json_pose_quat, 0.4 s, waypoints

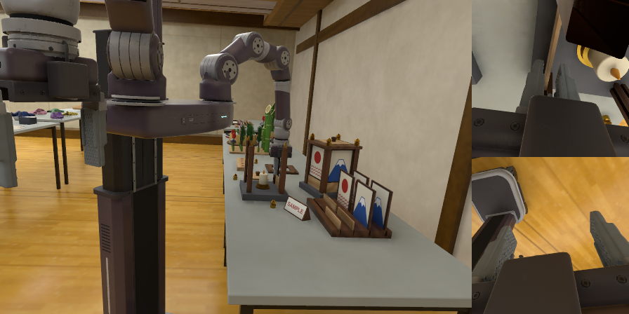R 238 -498 350, 0 0 -100, 0 -100 0, 94. L 195 531 99, 0 0 -100, -87 -48 0, 18. Base. Camera 570 -701 443, -42 88 -22, 89 44 5
{"right": {"position": [0.238, -0.498, 0.350], "rotation": [0.000, -1.000, 0.000, 0.001], "gripper": 0.094}, "left": {"position": [0.195, 0.531, 0.099], "rotation": [0.002, -0.861, 0.508, 0.002], "gripper": 0.018}, "base": [0.000, 0.000, 0.000]}

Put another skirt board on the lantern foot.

{"right": {"position": [0.238, -0.499, 0.350]}, "left": {"position": [0.204, 0.529, 0.225]}}
